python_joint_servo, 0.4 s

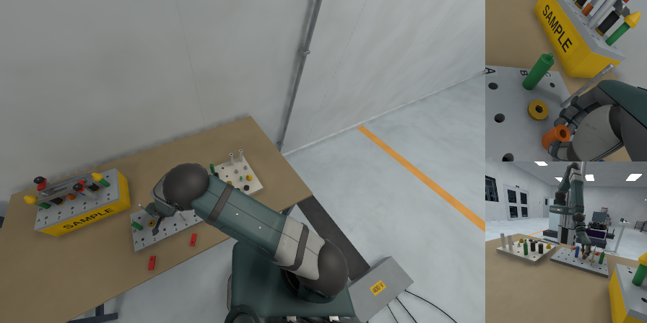R joints -66 62 93 -13 4, 301 571 55, -3 3 -100, 46 89 2, 16, tips 15 31 124, 24 62 125, 6 61 125. Torso joints 776. Base. Head 0 54. Camera 13 173 898, 59 0 -81, 0 -100 0
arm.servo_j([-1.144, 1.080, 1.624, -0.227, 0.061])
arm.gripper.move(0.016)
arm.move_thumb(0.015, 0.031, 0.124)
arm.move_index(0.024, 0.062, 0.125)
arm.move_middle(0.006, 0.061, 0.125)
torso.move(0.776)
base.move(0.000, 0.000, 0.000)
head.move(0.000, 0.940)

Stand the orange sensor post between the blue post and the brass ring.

arm.servo_j([-1.144, 1.091, 1.616, -0.232, 0.061])
arm.gripper.move(0.001)
arm.move_thumb(0.017, 0.044, 0.120)
arm.move_index(0.022, 0.051, 0.122)
arm.move_middle(0.006, 0.057, 0.124)
